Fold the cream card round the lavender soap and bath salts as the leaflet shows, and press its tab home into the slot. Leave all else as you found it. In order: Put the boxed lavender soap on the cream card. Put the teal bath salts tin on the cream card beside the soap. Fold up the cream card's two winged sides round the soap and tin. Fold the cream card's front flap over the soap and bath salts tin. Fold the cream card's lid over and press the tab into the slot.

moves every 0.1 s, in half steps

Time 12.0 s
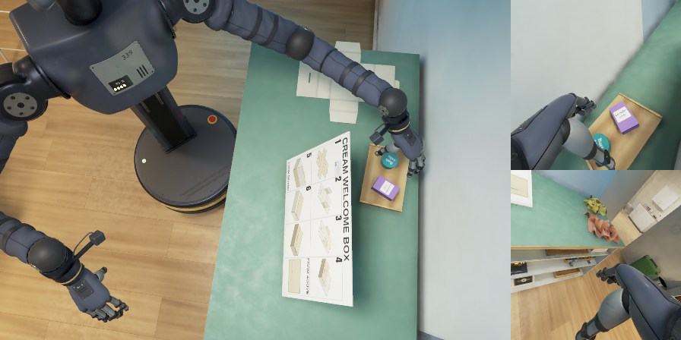C573 R394743244500600500555500416096t515488623i521606624m504606625r487607622l472604602e307708297 L590758331489598486419500559094t515507624i521398625m504398625r488398622l472399604e520719409

L492506417
L491504442
L495502470
hold
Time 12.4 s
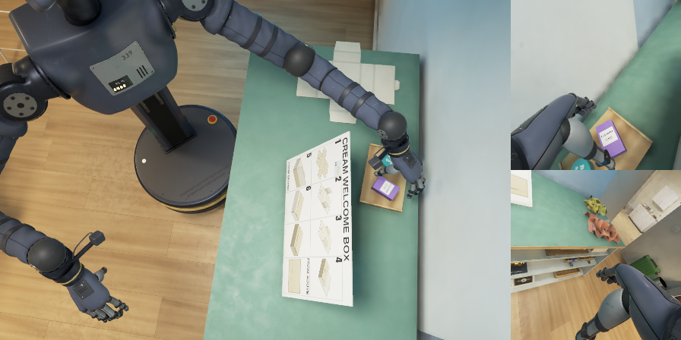C573 R394743244500600500555500416096t515488623i521606624m504606625r487607622l472604602e307708297 L589759318490598486419500559094t515507624i521399625m504398625r488398622l472399604e519718398

hold
hold
L499518498
L499538498
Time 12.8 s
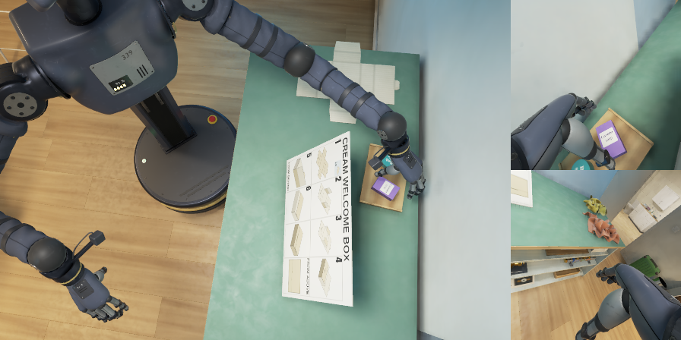C573 R394743244500600500555500416096t515488623i521606624m504606625r487607622l472604602e307708297 L589760318490598485419500559094t515507624i521398625m504398625r488398622l472399604e519718397

L497552499
L500552500
L500544500
L499530498
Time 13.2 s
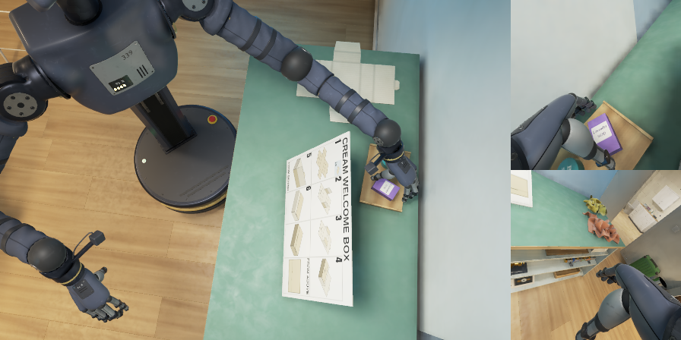C573 R394743244500600500555500416096t515488623i521606624m504606625r487607622l472604602e307708297 L589771318490598486419500559094t515507624i521398625m504398625r488398622l472399604e517720395

L499516498
hold
hold
Lt500497500i500505500m500504500r500504500l500503502
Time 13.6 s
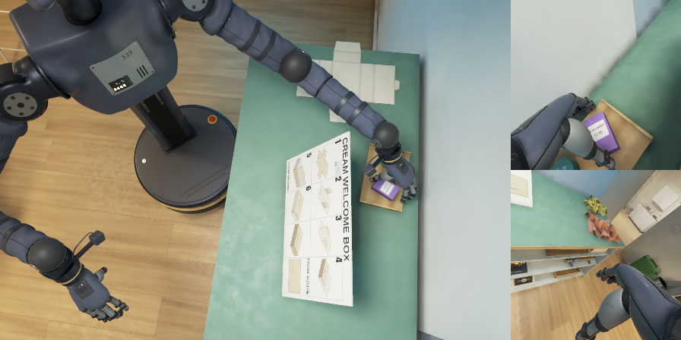C573 R394743244500600500555500416096t515488623i521606624m504606625r487607622l472604602e307708297 L589773318490598486419500559094t515507625i521399625m504399625r488398622l472399604e517720395

Lt500489500i500513500m500512500r500512500l501509504
Lr500512500l501509504
Lt500490500i500511500m500512500r500512500l500508503
Lt500490500i500510500m500511500r500511500l500509502
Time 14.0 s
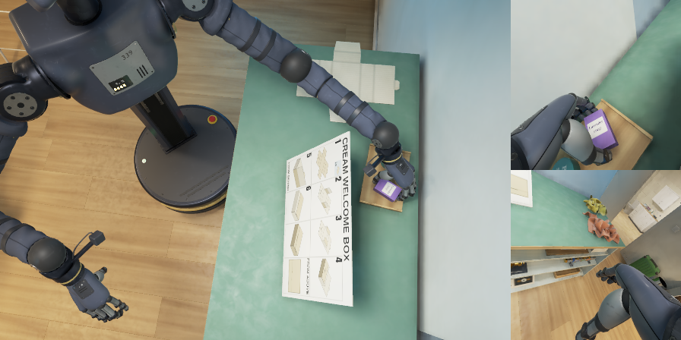C573 R394743244500600500555500416096t515488623i521606624m504606625r487607622l472604602e307708297 L589773318490598486419500559068t515496625i521413625m504413626r488413622l472410609e517720395

Lt500490500i500505500m500505500r500505500
Lt500499500i499500500m500499500r500503500l500505500
Lt500493500i500501500m500499499r500500499
Lt500489500i500504500m500502499r500501500
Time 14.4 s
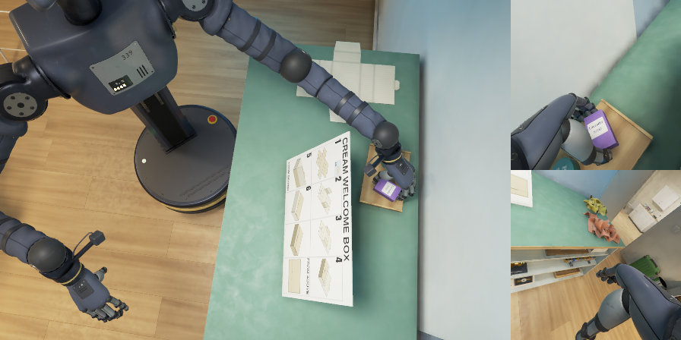C573 R394743244500600500555500416096t515488623i521606624m504606625r487607622l472604602e307708297 L589773318490598486419500559067t516495625i521414625m504413625r487415621l472416609e517720395

Lt500488500i500506500
Lt499488500i500507500m500504500l500501500
L499494503
L499472503m500504500
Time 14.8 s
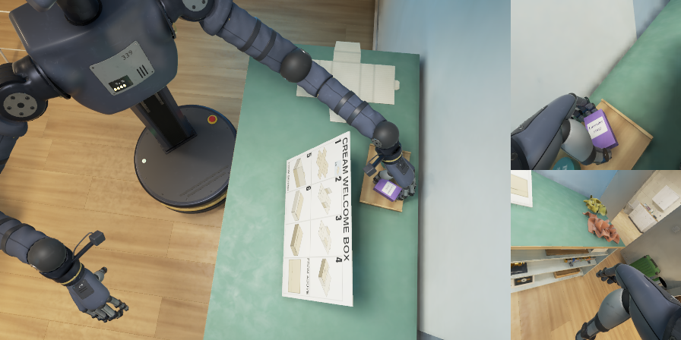C573 R394743244500600500555500416096t515488623i521606624m504606625r487607622l472604602e307708297 L589772318490598486419500559066t515495625i521414625m504414625r487415622l472417609e517720395

L502446511t500488500
L507432536
L510434567
L510452593
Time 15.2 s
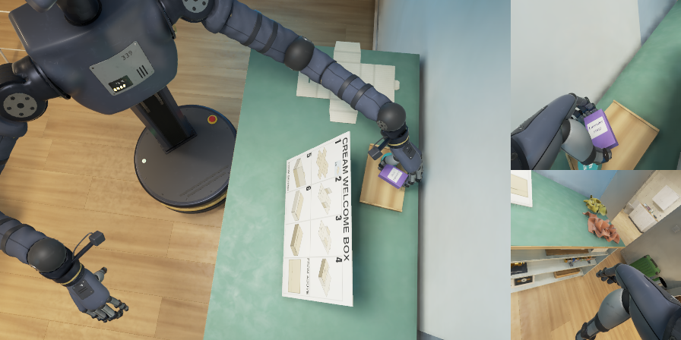C573 R394743244500600500555500416096t515488623i521606624m504606625r487607622l472604602e307708297 L590759328490598485419501559066t515495625i521414625m504414625r487415622l472417609e519719404

L507472607
L500486614501494502500
L494492613501486502500
L487498613501480502500
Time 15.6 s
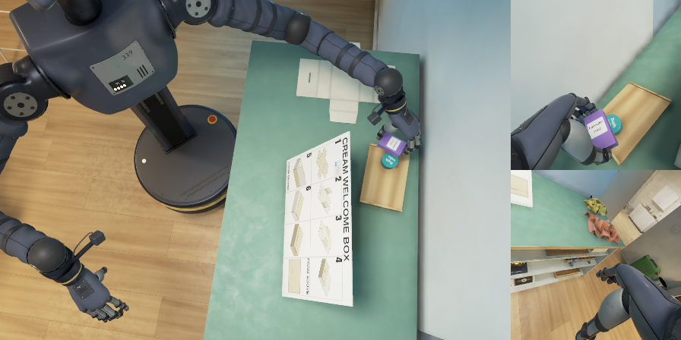C573 R394743244500600500555500416096t515488623i521606624m504606625r487607622l472604602e307708297 L590756351491599485415500553066t515495625i521414625m504414625r487415622l472417609e519720426

L482498612500480500500
L476500611500480500500
L471502609501480502500
L465506608499480503500
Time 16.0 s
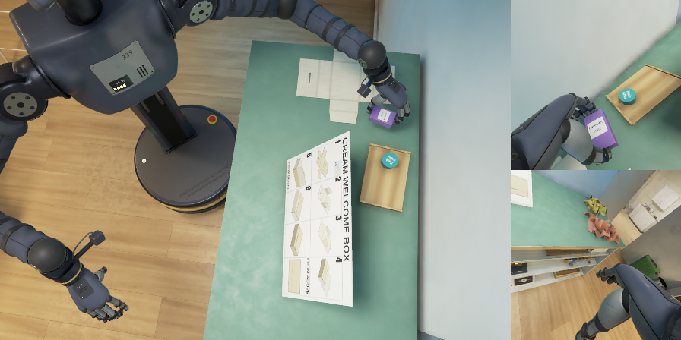C573 R394743244500600500555500416096t515488623i521606624m504606625r487607622l472604602e307708297 L585756375494599484408501540066t515495625i521414625m504414625r487415622l472417609e511719448

L459506605499480503500
L450510604501480502500
L445512600501480502500
L439516597501480502500
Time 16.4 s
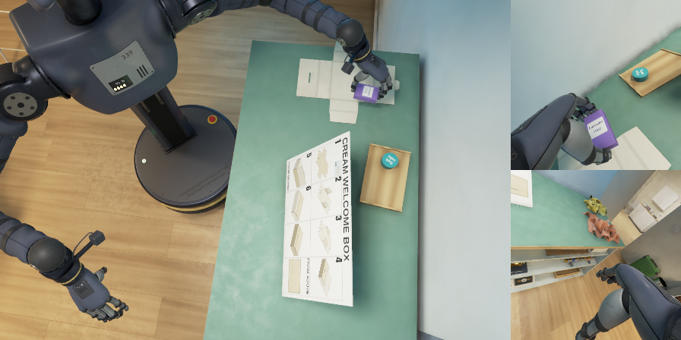C573 R394743244500600500555500416096t515488623i521606624m504606625r487607622l472604602e307708297 L574758396495598483404500527066t515495625i521414625m504414625r487415622l472417609e496722463

L436520589500478500500
L447526565500478500500
L464528540501480502500
L483520518
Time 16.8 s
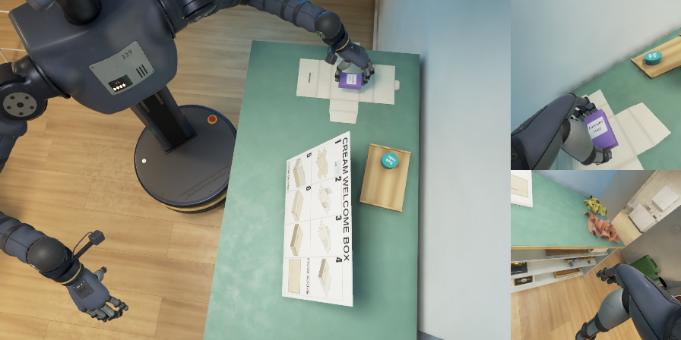C573 R394743244500600500555500416096t515488623i521606624m504606625r487607622l472604602e307708297 L564762408498598482401500512066t515495625i521414625m504414625r487415622l472417609e479727469

hold
hold
hold
L497516502
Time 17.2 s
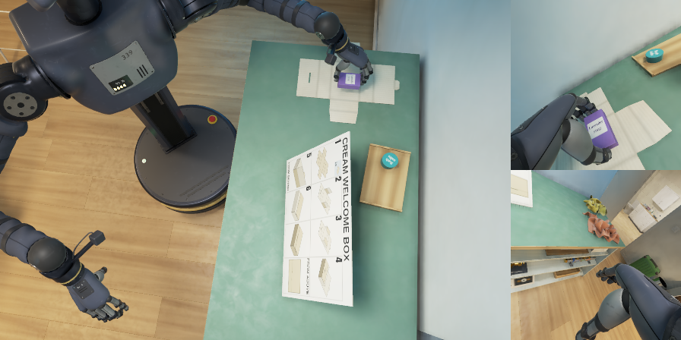C573 R394743244500600500555500416096t515488623i521606624m504606625r487607622l472604602e307708297 L564763408498598482401500512066t515495625i521414625m504414625r487415622l472417609e478727469

L493532504
L493544504
L497544502
L498534501
